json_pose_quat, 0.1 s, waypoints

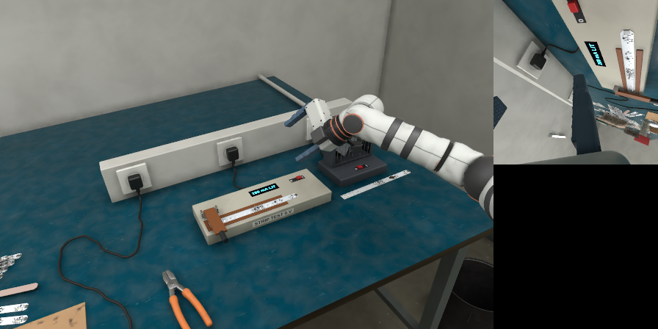R 518 -516 141, 71 3 -70, -57 62 -54, 96. Camera 232 224 637, 44 -71 -55, -87 -48 -7
{"arm": {"position": [0.518, -0.516, 0.141], "rotation": [0.352, -0.409, 0.828, -0.154], "gripper": 0.096}}

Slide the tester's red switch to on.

{"arm": {"position": [0.517, -0.516, 0.140], "rotation": [0.350, -0.409, 0.829, -0.152]}}
